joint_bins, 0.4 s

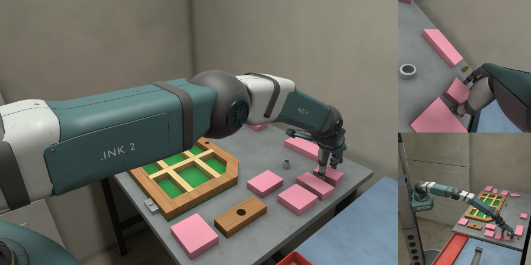R joints 34 85 34 25 -4, 719 -423 26, -3 -4 -100, 86 -50 0, 40, tips 15 9 125, 15 85 125, 6 44 74. Torso joints 745. Base. Camera -5 -288 524, 83 30 -48, 31 -95 -5

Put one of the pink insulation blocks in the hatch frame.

128 128 128 128 128 88 128 131 128 128 124 128 128 128 128 128 128 128 128
